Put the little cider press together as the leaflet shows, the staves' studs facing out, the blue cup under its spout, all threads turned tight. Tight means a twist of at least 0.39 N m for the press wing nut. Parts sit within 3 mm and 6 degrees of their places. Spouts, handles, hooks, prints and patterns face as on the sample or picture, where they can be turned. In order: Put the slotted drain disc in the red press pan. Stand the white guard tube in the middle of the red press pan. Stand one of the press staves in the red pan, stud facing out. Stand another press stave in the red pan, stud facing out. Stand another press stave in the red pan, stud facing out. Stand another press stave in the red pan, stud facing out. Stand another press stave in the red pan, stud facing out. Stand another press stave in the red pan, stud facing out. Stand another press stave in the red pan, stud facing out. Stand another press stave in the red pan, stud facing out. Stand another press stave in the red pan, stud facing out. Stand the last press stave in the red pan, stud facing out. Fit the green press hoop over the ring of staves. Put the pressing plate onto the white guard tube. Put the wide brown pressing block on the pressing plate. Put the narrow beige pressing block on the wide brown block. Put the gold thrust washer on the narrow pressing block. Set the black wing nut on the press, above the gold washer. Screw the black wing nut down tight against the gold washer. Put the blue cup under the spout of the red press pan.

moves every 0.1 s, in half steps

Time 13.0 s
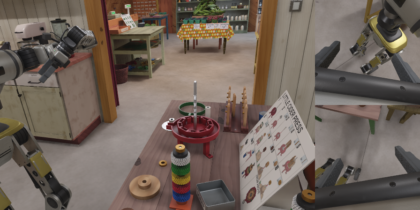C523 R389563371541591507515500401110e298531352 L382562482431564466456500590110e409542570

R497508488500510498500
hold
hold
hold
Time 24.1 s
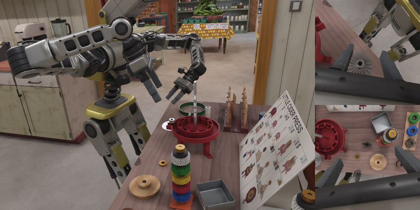C523 R500564427543590499497500400110e407532421 L510620533430564469459500591050e549561620

L502598492499494498500
L503580493
L502556496
L501534497
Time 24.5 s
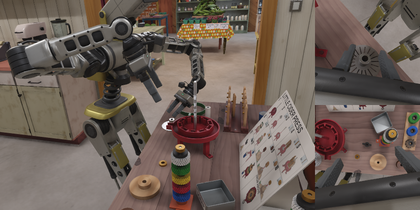C523 R500564427543590499497500400110e407532421 L510636532430564467458500591050e550569616

L500516500
hold
hold
hold
L500520500
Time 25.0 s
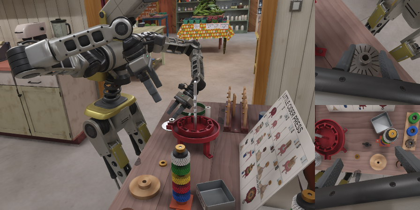C523 R500564427543590499497500400110e407532421 L510637532431564467457500590050e550570615

L500542500500498500500
L497550499
L498548501
L500530500
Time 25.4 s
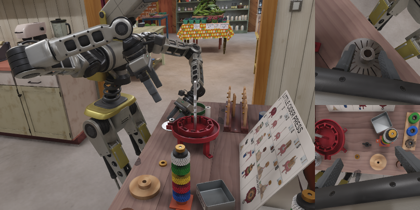C523 R500564427543590499497500400110e407532421 L510647532431564467457500590050e549575613

L502512499500500500472
Le505494492
hold
hold
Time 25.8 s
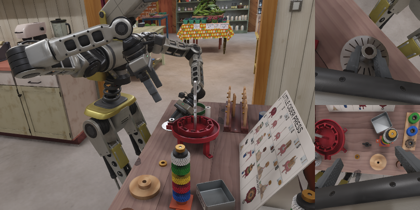C523 R500564427543590499497500400110e407532421 L510649532431564467457500590027e549575612

hold
L500500500502500499492
L500498500
L500486500
L502472499500500500500
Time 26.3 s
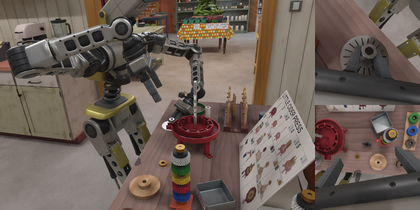C523 R500564427543590499497500400110e407532421 L510648532431564467457500590027e550575612

L503450493
L507428486
L513408475
L515394469
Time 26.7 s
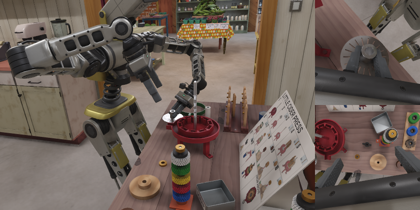C523 R500564427543590499497500400110e407532421 L512633529431565467457500590027e551568613

L516388466
L516386466e512456485
L516386466e512452482
L518388465e511454481
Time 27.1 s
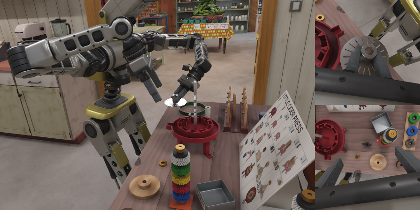C523 R500564427543590499497500400110e407532421 L515608522431565467457500590027e553558610

L518388465e510456479
L518386465e509458473
L519388464e508454464
L521392458
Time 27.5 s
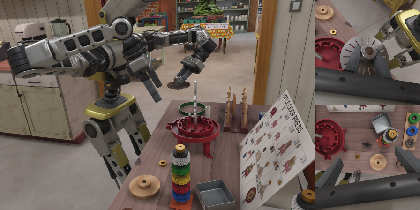C523 R500564427543590499497500400110e407532421 L520584514431565467457500590027e555548604

L526400445
L534414431
L543444415
L546474406
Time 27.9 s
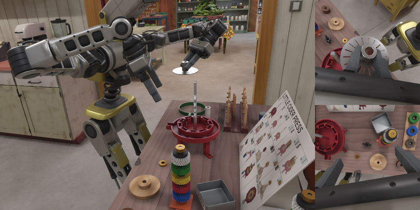C523 R500564427543590499497500400110e407533421 L527565499431564468457499590027e557541588

L543496415e496496412
L535510432e491496432
L520520461e494504458
L507526486
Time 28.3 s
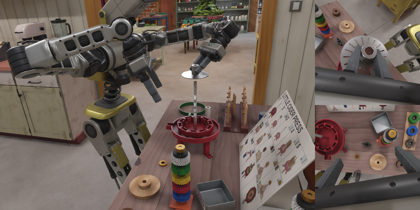C523 R500564426542591499497500400110e407532421 L534566484431564467457500590027e555541572

L504518500
L502506503
hold
hold
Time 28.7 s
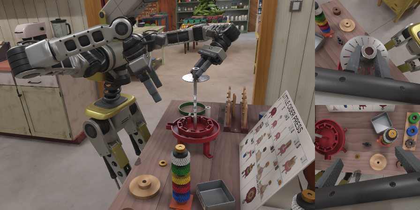C523 R500564427543590499497500400110e407532421 L534569484431564467457500590027e556542572

L497506499
L496514498
L497518499
L500518500
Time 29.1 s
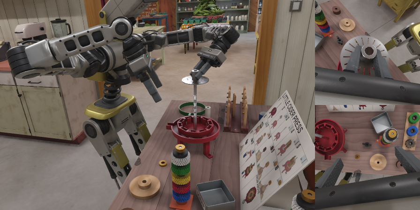C523 R500564427543590499497500400110e407532421 L534572484431564467457500590027e556543572

L500518500
L500516500
hold
hold
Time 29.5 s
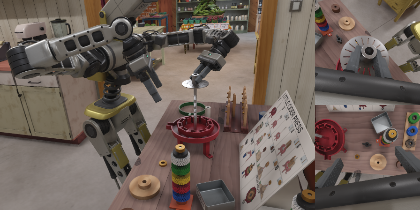C523 R500564427543590499497500400110e407532421 L534575484431564467457500590027e556545572

L500498500
hold
L500500500
L500512500
L500528500
L500550500
